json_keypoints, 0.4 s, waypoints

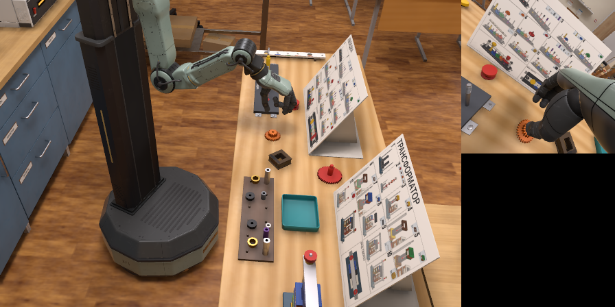R 513 103 109, 0 1 -100, 90 43 0, 43, tips 20 25 149, 31 88 150, 8 87 150, -14 49 80. Base. Camera 983 -1142 1053, -35 66 -66, 88 48 2
{"arm": {"points": [513.3, 102.5, 229.0, 484.7, 89.9, 108.9, 541.8, 116.8, 109.1], "thumb": [19.7, 25.2, 148.9], "index": [30.8, 87.7, 149.8], "middle": [7.9, 87.2, 150.0], "ring": [-13.7, 48.5, 79.8]}, "base": [0.0, 0.0, 0.000]}

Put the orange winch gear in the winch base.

{"arm": {"points": [534.8, 65.8, 184.8, 506.5, 52.2, 64.7, 564.2, 79.1, 64.9], "thumb": [19.8, 24.9, 149.0], "index": [30.8, 87.9, 150.1], "middle": [7.9, 86.7, 149.4], "ring": [-13.4, 48.6, 79.5]}, "base": [-0.1, 0.0, -0.001]}
